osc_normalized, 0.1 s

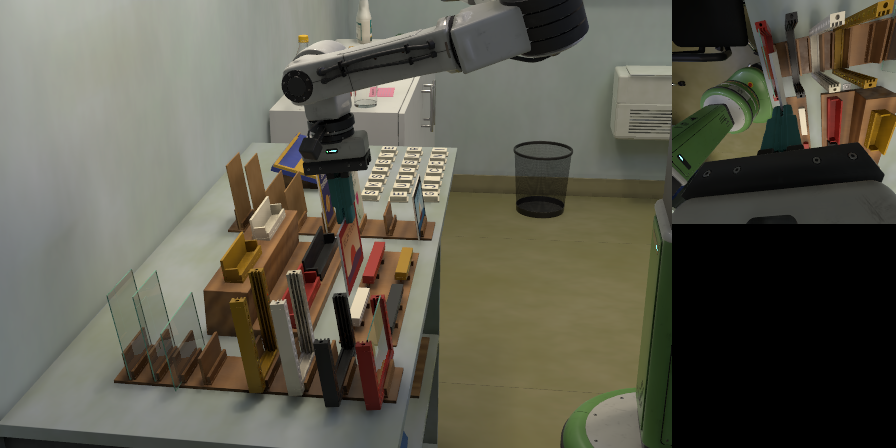R 481 280 269, -13 0 -99, 99 5 -13, 2. Base. Camera 187 1586 778, 21 -91 -37, -98 -22 -3

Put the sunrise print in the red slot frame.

[-0.051, 0.072, -0.038, 0.000, 0.000, 0.000, 0.93, 0.000, 0.000, 0.000]
